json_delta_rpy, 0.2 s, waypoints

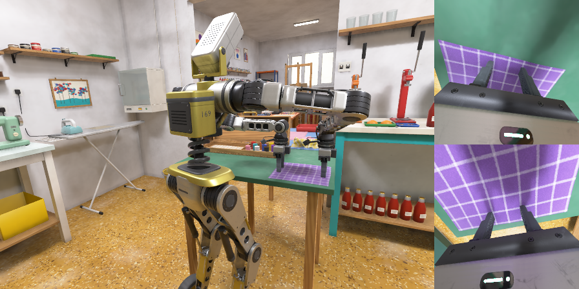R 409 -336 13, 1 0 -100, 96 28 1, 56. L 356 -146 13, 0 1 -100, 96 28 0, 56. Base. Camera -603 -669 399, 69 69 -23, 70 -71 -5

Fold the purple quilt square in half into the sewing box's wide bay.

{"right": {"position": {"x": 0.0, "y": -0.1, "z": -3.0}, "rotation": {"roll": 0.0, "pitch": -0.1, "yaw": -0.1}, "grip": 0.46}, "left": {"position": {"x": 0.0, "y": 0.1, "z": -3.9}, "rotation": {"roll": -0.5, "pitch": -0.7, "yaw": -0.1}, "grip": 0.46}}
